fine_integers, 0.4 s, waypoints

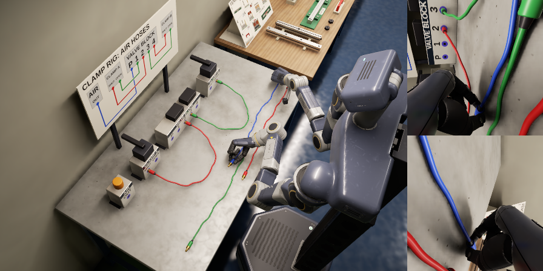R 413 -580 15, 1 -71 -71, 100 0 0, 1, tips 15 36 124, 17 60 126, 6 44 71, -10 40 63, -21 39 57. L 406 -10 15, 7 71 -71, -100 9 0, 2, tips 15 -34 124, 17 -58 126, 6 -44 70, -10 -40 62, -21 -40 56. Base. Camera 151 768 1357, 27 -51 -82, -87 -49 2
41278,-57954,1478,17568,17587,-7233,84,1470,3601,12423,1675,5986,12554,639,4383,7145,-1015,3989,6297,-2097,3936,5691,40611,-998,1550,-16664,18243,6906,184,1487,-3402,12434,1656,-5787,12636,634,-4386,7037,-953,-3991,6240,-2122,-3952,5642,0,0,0

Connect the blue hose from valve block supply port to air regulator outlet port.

41225,-57944,5073,17564,17592,-7247,0,1560,4492,12121,1686,5077,12254,642,4394,6641,-1011,3991,5905,-2073,3936,5319,40510,-944,5174,-16670,18254,6921,0,1588,-4389,12139,1765,-4680,12327,639,-4398,6543,-951,-3991,5836,-2107,-4077,5385,5,-5,-2
